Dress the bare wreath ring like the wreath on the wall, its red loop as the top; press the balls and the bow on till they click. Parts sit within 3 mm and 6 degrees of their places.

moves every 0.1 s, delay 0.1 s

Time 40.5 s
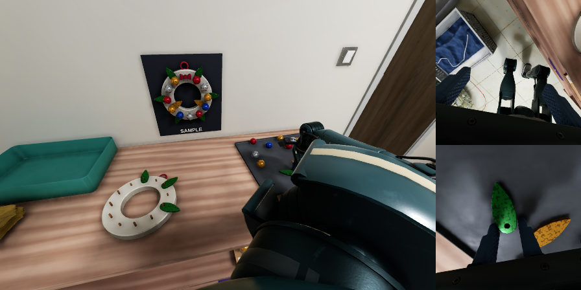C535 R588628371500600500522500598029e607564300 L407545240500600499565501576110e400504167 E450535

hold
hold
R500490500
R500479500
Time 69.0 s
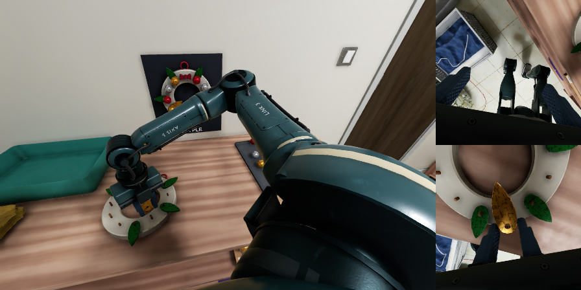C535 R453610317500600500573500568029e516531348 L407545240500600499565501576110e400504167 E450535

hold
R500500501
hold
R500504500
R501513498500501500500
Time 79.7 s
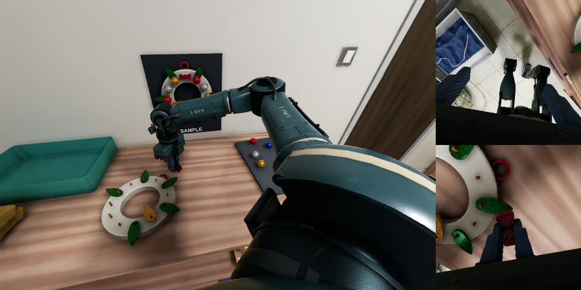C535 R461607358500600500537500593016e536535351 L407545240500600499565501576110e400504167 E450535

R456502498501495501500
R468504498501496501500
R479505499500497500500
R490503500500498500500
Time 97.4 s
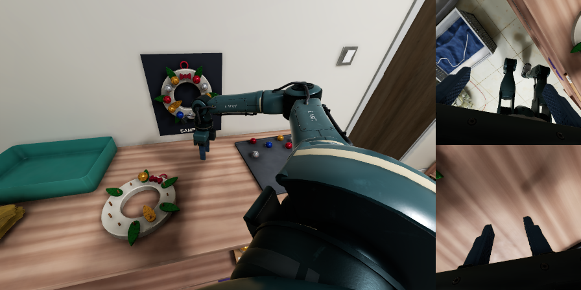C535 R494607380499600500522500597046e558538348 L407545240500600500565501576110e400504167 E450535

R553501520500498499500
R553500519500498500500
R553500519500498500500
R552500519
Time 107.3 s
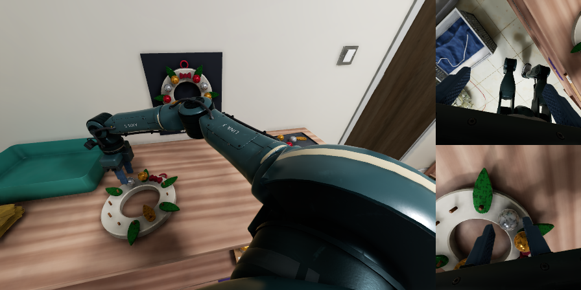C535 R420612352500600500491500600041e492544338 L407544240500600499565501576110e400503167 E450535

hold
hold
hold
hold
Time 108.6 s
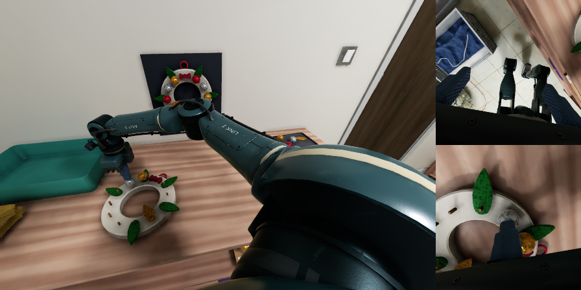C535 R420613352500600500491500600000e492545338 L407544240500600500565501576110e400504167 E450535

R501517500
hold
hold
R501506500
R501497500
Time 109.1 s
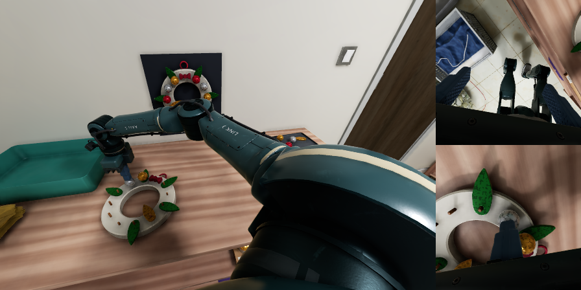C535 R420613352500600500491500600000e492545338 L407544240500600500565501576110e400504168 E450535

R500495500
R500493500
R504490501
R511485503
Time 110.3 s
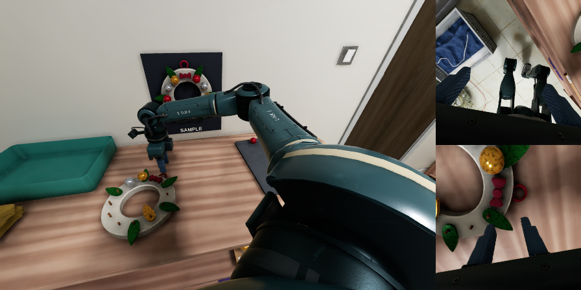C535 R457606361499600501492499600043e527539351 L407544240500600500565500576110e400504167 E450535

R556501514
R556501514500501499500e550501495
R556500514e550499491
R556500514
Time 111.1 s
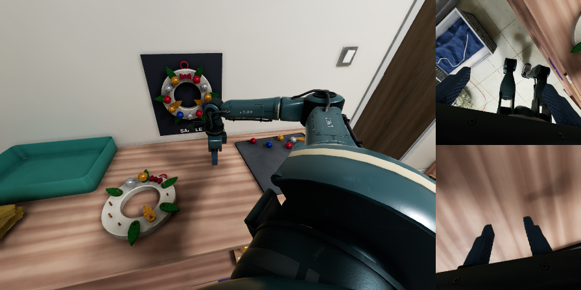C535 R504607372499600500493500600046e570542344 L407545240500600499565501576110e400504167 E450535

R556500514
R556500514500501499500
R556501514
R556501514
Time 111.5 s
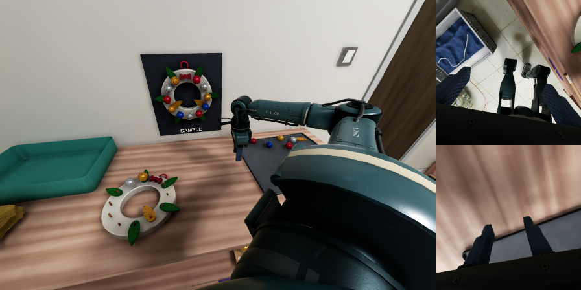C535 R528607378500600500494500600046e585545334 L407545240500600500565501576110e400504167 E450535

R556500514e522509477
R556500514500501500500
R555500514
R556500514
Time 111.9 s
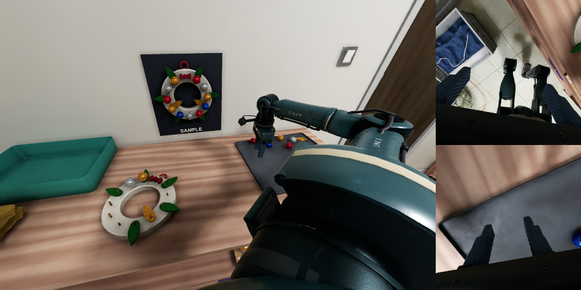C535 R551607384499600500495500600046e595549325 L407545240500600500565501576110e400504167 E450535

R556500513
R556500513e507504490
R555500514501501500500e504505495
R555501514
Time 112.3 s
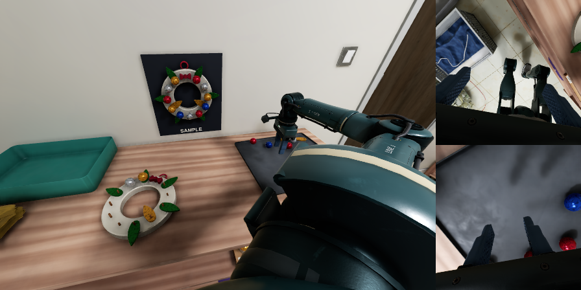C535 R575607390500600500495500600046e599550320 L407545240500600500565501576110e400504167 E450535

R556502514
R554505514500501499500
R546510512
R536515510
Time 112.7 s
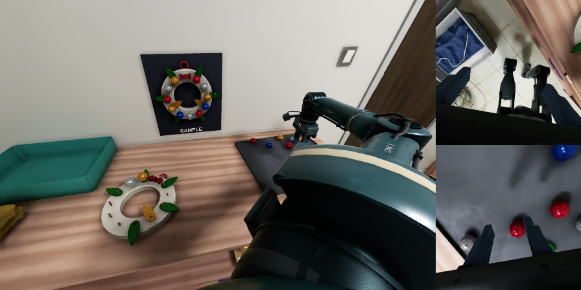C535 R598609395499600500497500600046e599549320 L407545240500600500565501576110e400504167 E450535

R523516507
R511515504
R503509502
hold
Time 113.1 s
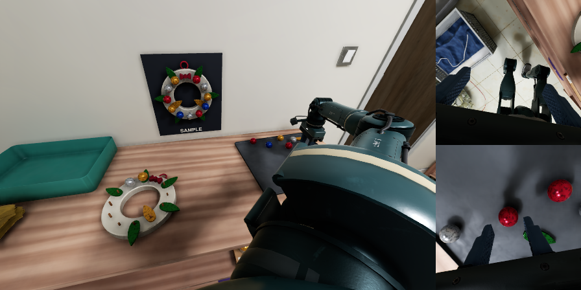C535 R606615397500600500497500600046e596549324 L407545240500600500565501576110e400504167 E450535

hold
hold
R500515499e499506499
R500528500
R500528501
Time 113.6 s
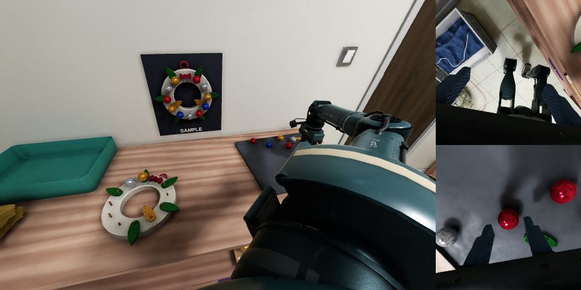C535 R606619397500600500497500600046e595550325 L407545240500600500565501576110e400504167 E450535

R500518501
R500509500
R500503500501500500500
hold
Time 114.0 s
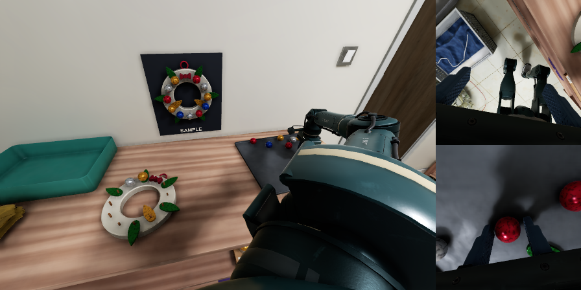C535 R606626398500600500497500600046e593550327 L407545240500600500565501576110e400504167 E450535

R500500500500500500481
R500500500
hold
hold
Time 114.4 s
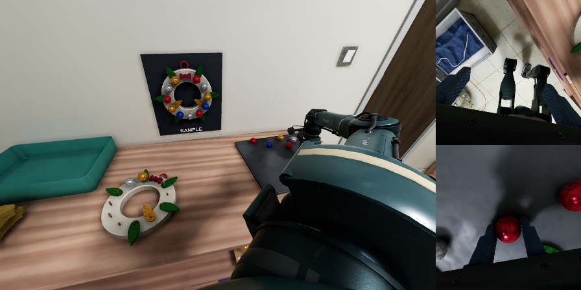C535 R606626398500600500497500600036e593550327 L407545240500600499565501576110e400504167 E450535

hold
hold
R500490500
R499479499
R496470498
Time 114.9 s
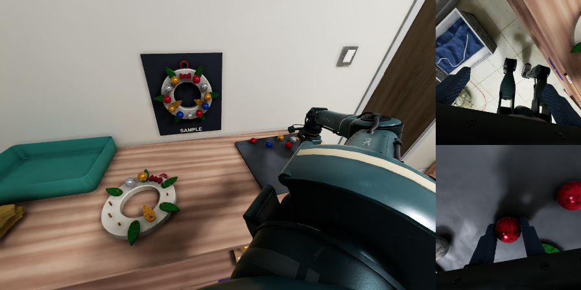C535 R606623398500600500497500600035e594550326 L407545240500600499565501576110e400504167 E450535

R491466496
R479467490
R466472483e515502479
R455482478499499500500e513504480
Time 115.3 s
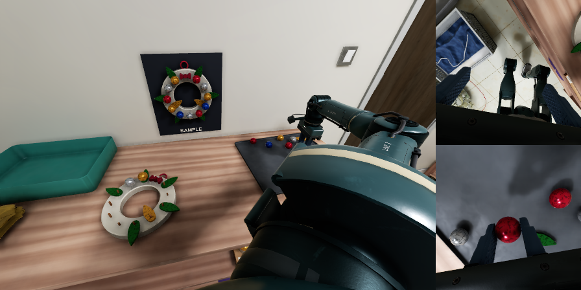C535 R600610395500600501497499600035e598549321 L407545240500600499565501576110e400504167 E450535

R449492476e509504486
R447498475e507502488
R446500474e504502493
R446501473e502503496
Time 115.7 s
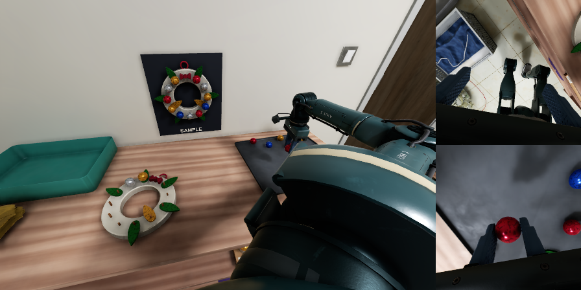C535 R579606385501600501496499600035e603551314 L407545240500600499565501576110e400504167 E450535

R446502474499499501500
R446502474
R446501474
R446501473e492498513
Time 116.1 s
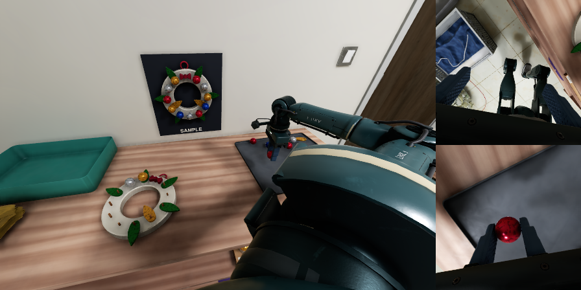C535 R557606374501600500495500600035e603551314 L407545240500600499565501576110e400504167 E450535

R447501473e489500516
R447501474500499500500
R448500474
R448501473
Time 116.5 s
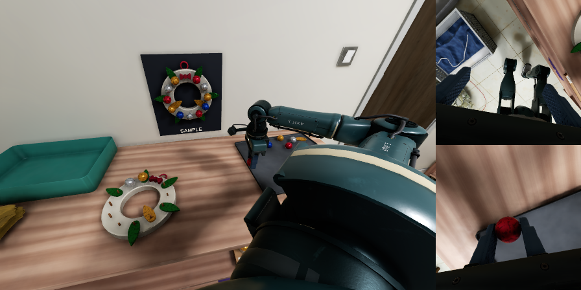C535 R535607363501600501494499600035e598549321 L407545240500600499565501576110e400504167 E450535

R448500473499499501500
R448500473
R448500473
R448499472
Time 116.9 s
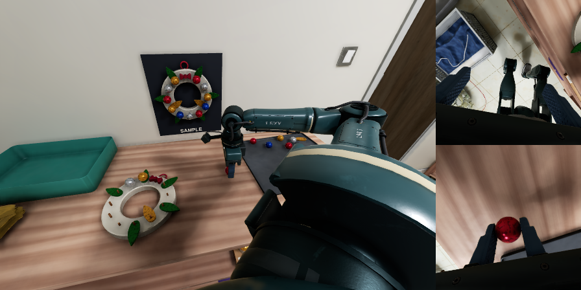C535 R513607351500600500493500600035e587546333 L407545240500600499565501576110e400504167 E450535

R448500471
R449500472e449489525
R449500472500499500500e444487522
R449499472e441488518
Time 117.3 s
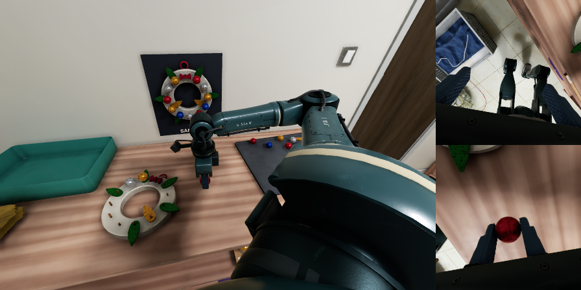C535 R491607339500600500493500600035e567542345 L407545240500600499565501576110e400504167 E450535

R449500472
R449500471
R450501471500499501500
R449500470
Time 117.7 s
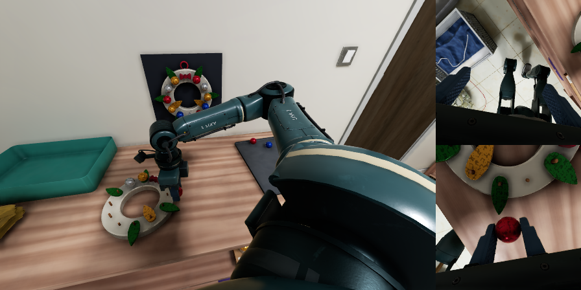C535 R472607329501600500492500600035e542538351 L407545240500600499565501576110e400504167 E450535

R450500471
R455501474
R461502477e457498489
R471504483
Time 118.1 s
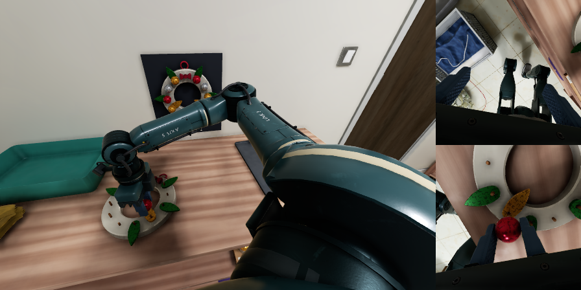C535 R450607316500600500492500600035e518538349 L407545240500600499565501576110e400504167 E450535

R481505489
R491503495
R497501499500499500500
hold
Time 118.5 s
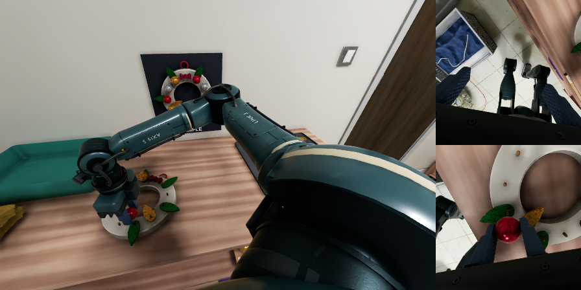C535 R443608312500600500491500600035e508538346 L407545240500600499565501576110e400504167 E450535

hold
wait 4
R501499500
hold
hold
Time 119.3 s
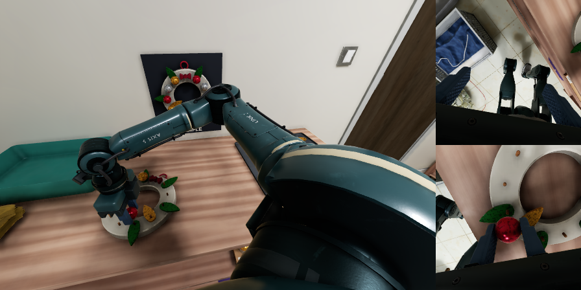C535 R443608312500600500491500600035e508538346 L407545240500600499565501576110e400504167 E450535

hold
R497508500
R495515500
R497518500
R499514500
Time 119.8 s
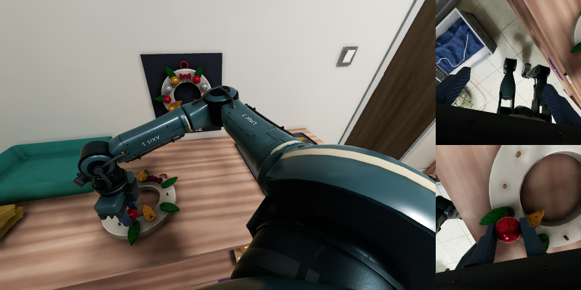C535 R442611312501600500491500600035e507540345 L407545240500600499565501576110e400504167 E450535

R500511500
R500508500
R500508500
R500509500
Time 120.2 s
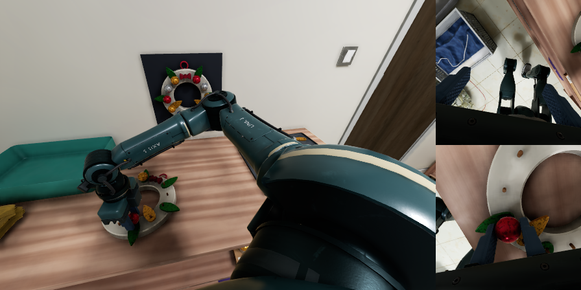C535 R442616312500600500491500600035e506543345 L407545240500600499565501576110e400504167 E450535

R500507500
hold
hold
hold
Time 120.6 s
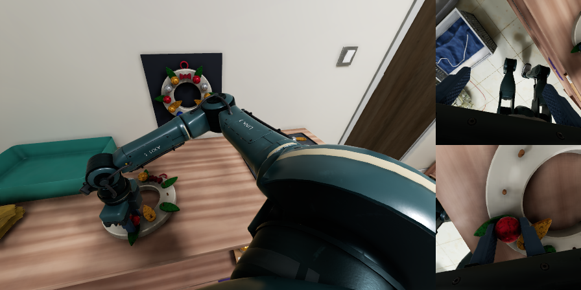C535 R442619312500600500491500600035e505544345 L407545240500600500565501576110e400504167 E450535

R500500500500500500510
R500500500500500500508
R500500500
hold
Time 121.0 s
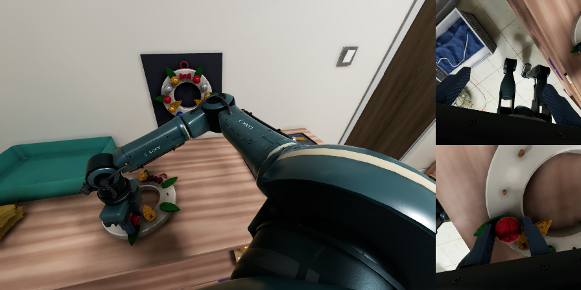C535 R442619312500600500491500600043e505544345 L407545240500600499565501576110e400504167 E450535

R500497500
R500484500
R499471500
R499477500
R500491500
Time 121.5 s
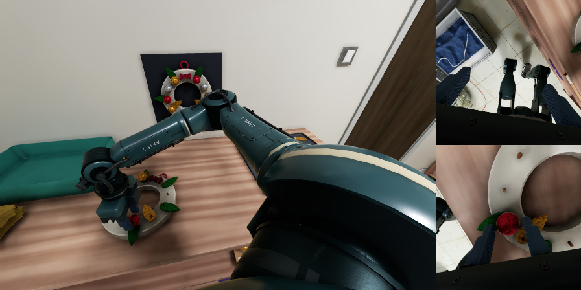C535 R441613312500600500491500600043e506541345 L407545240500600499565501576110e400504167 E450535

hold
R499500500500500500460
R499500500500500500460
R500500500500500500460
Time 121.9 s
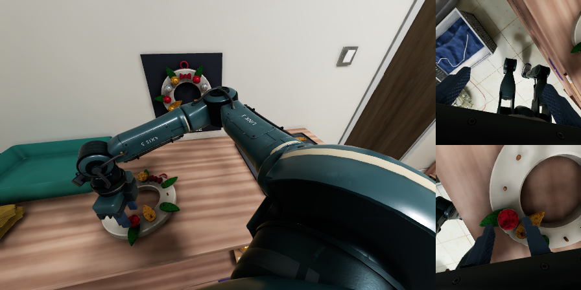C535 R441610312500600500491500600042e506540345 L407545240500600499565501576110e400504167 E450535

R500500500500500500467
hold
R500500500
hold
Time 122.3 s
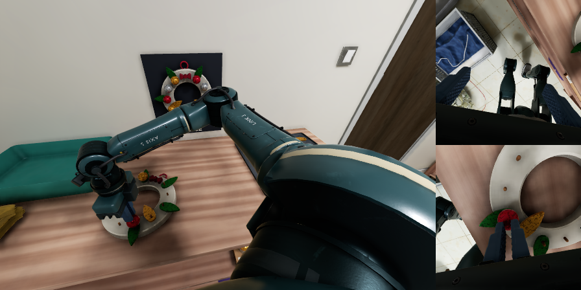C535 R441610312500600500491500600006e506540345 L407545240500600499565501576110e400504167 E450535

hold
hold
R500503500
R500505500
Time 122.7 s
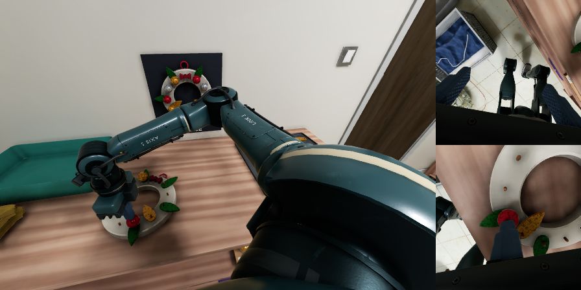C535 R441610312500600500491500600000e506540345 L407545240500600499565501576110e400504167 E450535

R500508500
R500509500
R500512500
R500516500
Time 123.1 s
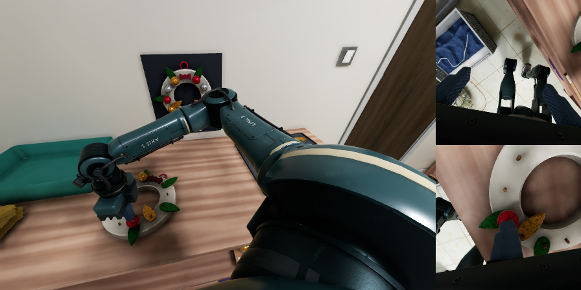C535 R441612312500600500491499600000e506541345 L407545240500600500565501576110e400504167 E450535

hold
R501516501
hold
hold
R501505501
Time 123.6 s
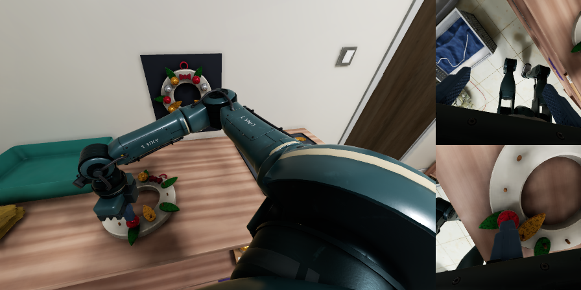C535 R441612312499600501491499600000e506541346 L407545240499600500565501576110e399504167 E450535

R501496501
R500494500
R501493500
R504492503
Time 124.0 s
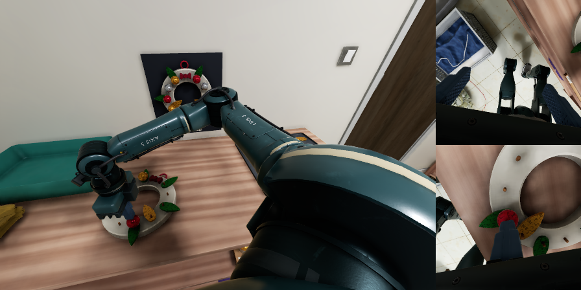C535 R441610312500600500491500600000e506540345 L407545240500600499565501576110e400504167 E450535

R508490510500501500500
R518492520500504501500e524492508
R528497529500507502540
R535500537500511502540
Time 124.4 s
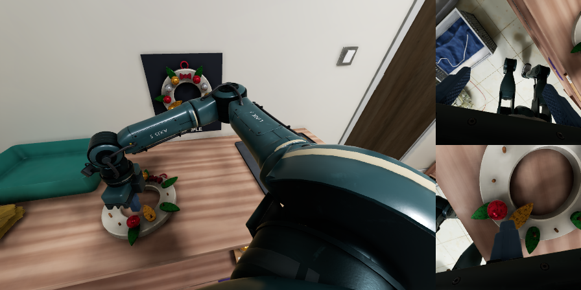C535 R447607318499600500494500600000e512538347 L407545240500600500565501576110e400504167 E450535

R538500540500513502540
R538500541500514502535
R538500541500514502500
R538501541500515502500
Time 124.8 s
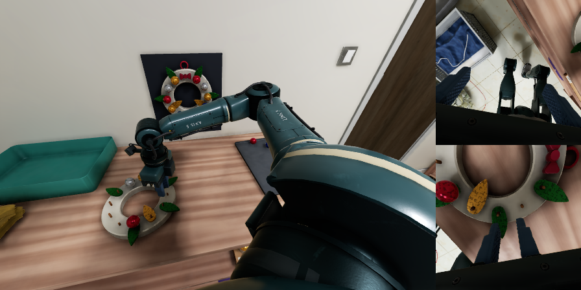C535 R462607334496600501513500599030e533539351 L407545240500600500565501576110e400504167 E450535

R538501541501515502500
R538500541501514502500e546501492
R538500541501514502500e543500490
R538500541501515502500
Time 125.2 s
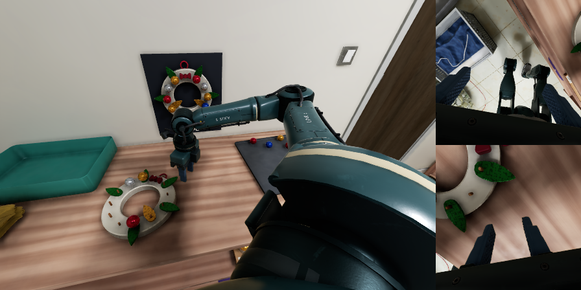C535 R479607352492600502534500594042e554540349 L407545240500600500565500576110e400504167 E450535

R539500541502515502500
R539500541502514502500
R538500541502514502500
R538500541501514502500
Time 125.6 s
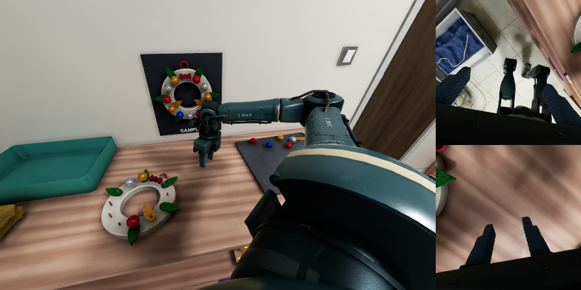C535 R495607369490599506553500585042e570542344 L407545240500600500565501576110e400504167 E450535

R538500541502514502500
R538500541502515502500
R539500541502515502500
R539500542502514502500
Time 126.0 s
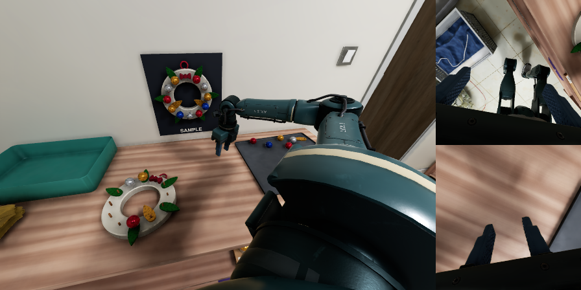C535 R511607386489599511570500571042e578544340 L407545240500600500565501576110e400504167 E450535

R539500542502514501500
R538500541502514501500
R538499541503514501500
R539499541503515501500
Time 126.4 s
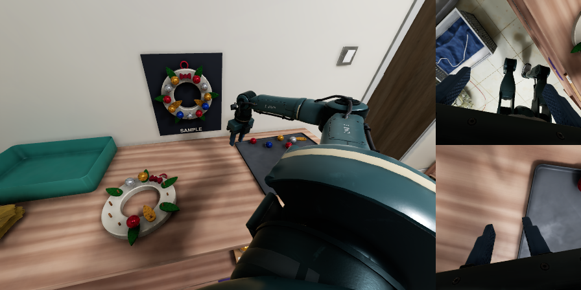C535 R528607404489598515583501556042e581545338 L407545240500600500565501576110e400504167 E450535

R539500541503515501500
R538502541503514501500
R537505540503514501500e482497511 Le500500499
R532510535503513500500
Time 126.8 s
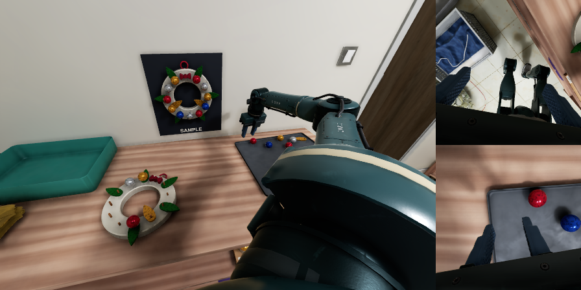C535 R544607421491597521593501537042e577545340 L407545240500600500565501576110e400504167 E450535

R526513529503512500500
R516516517502509500500
R507514509502506500500
R502509503501503500500
